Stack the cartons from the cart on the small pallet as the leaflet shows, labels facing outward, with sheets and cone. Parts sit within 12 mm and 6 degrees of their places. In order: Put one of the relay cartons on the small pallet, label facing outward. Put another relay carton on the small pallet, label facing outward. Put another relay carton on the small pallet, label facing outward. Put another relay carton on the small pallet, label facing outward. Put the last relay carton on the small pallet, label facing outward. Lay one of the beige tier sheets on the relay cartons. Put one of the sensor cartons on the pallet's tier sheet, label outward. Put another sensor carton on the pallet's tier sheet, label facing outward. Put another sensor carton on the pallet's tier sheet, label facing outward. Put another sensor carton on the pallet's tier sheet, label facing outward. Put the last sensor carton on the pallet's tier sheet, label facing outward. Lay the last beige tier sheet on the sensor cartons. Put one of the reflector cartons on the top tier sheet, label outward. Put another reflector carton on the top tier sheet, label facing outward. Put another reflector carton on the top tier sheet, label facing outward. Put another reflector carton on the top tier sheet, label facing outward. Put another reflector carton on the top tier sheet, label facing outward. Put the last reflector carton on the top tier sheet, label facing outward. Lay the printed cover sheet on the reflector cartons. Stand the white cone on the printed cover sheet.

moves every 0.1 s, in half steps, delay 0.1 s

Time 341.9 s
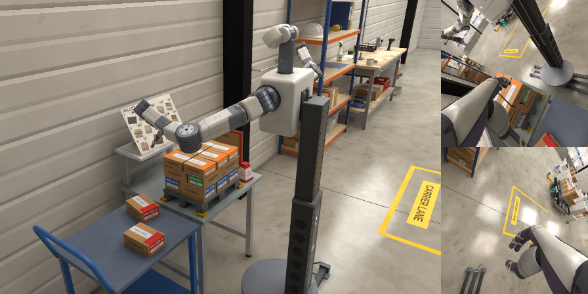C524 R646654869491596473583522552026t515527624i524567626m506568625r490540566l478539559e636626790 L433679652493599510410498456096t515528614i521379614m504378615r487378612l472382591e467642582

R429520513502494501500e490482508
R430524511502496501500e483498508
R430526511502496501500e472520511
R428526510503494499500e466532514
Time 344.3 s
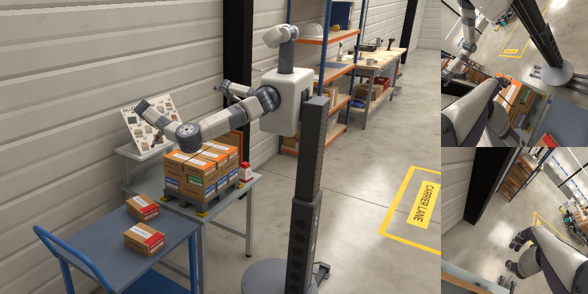C524 R517704843500600496561503579026t515526624i523567625m506568625r490540566l478539559e573661783 L433679651493599510410498456096t515528614i521379614m504378615r487378612l472382591e467642582

R419552460504494500500
R448546473504496500500
R477530488
hold
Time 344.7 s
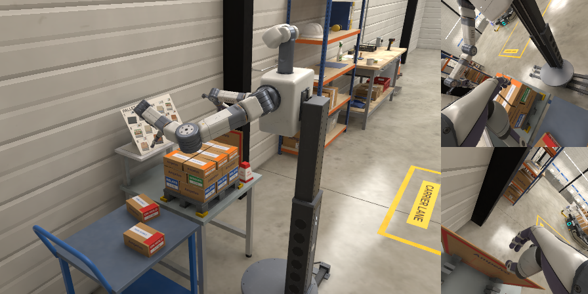C524 R500714835501600499558500582026t515526624i523567625m506568625r490540566l478539559e559662776 L433680651493599510410498456096t515528614i521379614m504378615r487378612l472382591e467642582

hold
hold
hold
Re504492509
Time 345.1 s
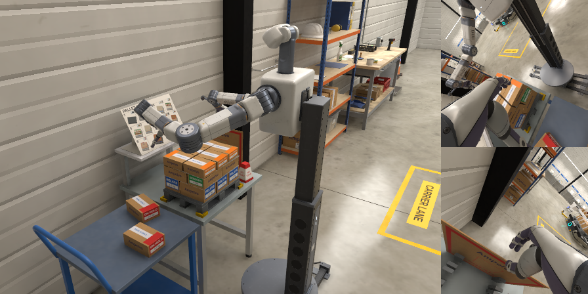C524 R499716835500600500558500582026t515526624i523567625m506568625r490540566l478539559e558662775 L434679652493599510410498456096t515528614i521379614m504378615r487378612l472382591e467642582

Re507482519
Re509472524
Re509470524
Re507468523
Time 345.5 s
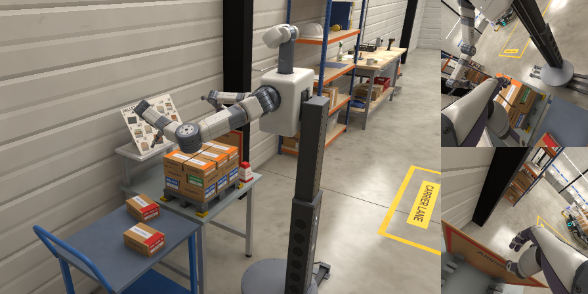C524 R499716835500600500558500582026t515526624i523567625m506568625r490540566l478539559e559659777 L433679651493599510410498456096t515528614i521379614m504378615r487378612l472382591e467642582

Re505468522
Re502466520
Re500466519
Re498464518
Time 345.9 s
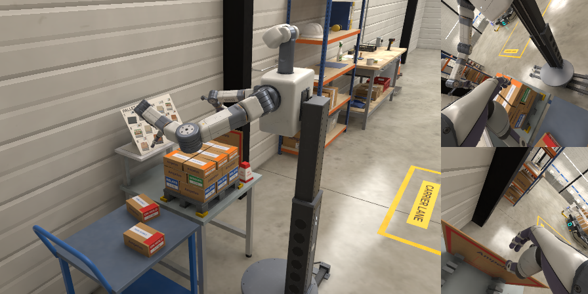C524 R499716835500600500558499582026t515526624i523567625m506568625r490540566l478539559e560653782 L434679651493599510410498456096t515528614i521379614m504378615r487378612l472382591e467642582

Re496464514
Re494464513
Re494464510
Re492464509
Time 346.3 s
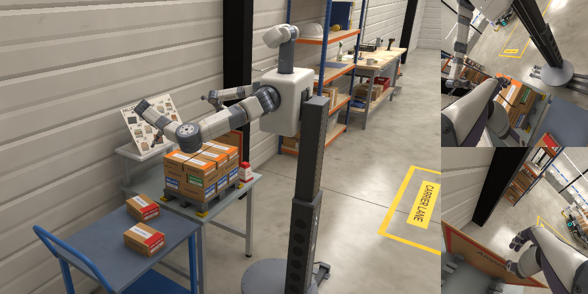C524 R499716835500600500558500582026t515526624i523567625m506568625r490540566l478539559e560646785 L434679651493599510410498456096t515528614i521379614m504378615r487378612l472382591e467641582

Re489464507
Re488464504
Re489468503
hold
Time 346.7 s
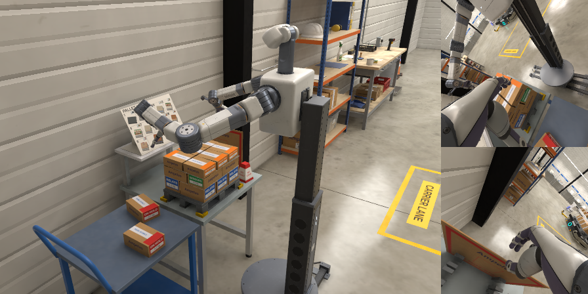C524 R499716835500600500558500582026t515526624i523567625m506568625r490540566l478539559e558639786 L434679651493599510410498456096t515528614i521379614m504378615r487378612l472382591e467642582

hold
hold
hold
R499518494
R498536492
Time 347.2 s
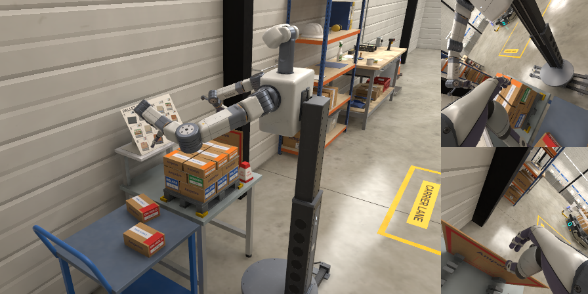C524 R499716835500600500558500582026t515526624i523567625m506568625r490540566l478539559e557637786 L434679651493599510410498456096t515528614i521379614m504378615r487378612l472382591e467642582

R499548490
R499546497
R500544500
R500540500499500502500
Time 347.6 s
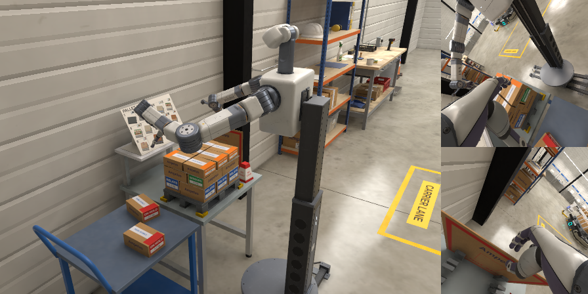C524 R499723833500600500558500582026t515526624i523567625m506568625r490540566l478539559e555641784 L434679651493599510410498456096t515528614i521379614m504378615r487378612l472382591e467642582

R500524500
hold
R500500500
Rt500505500i500495500m500495500
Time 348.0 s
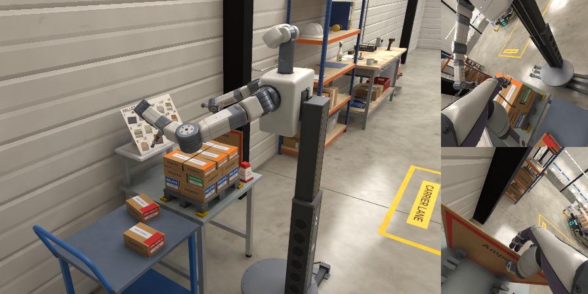C524 R499729833500600499558501582026t515526624i523567625m506568625r490540566l478539559e553645781 L434679651493599510410498456096t515528614i521379614m504378615r487378612l472382591e467642582

hold
Ri500494500m500495500
Rt500504500i500494500m500495500
Ri500494500m500495500
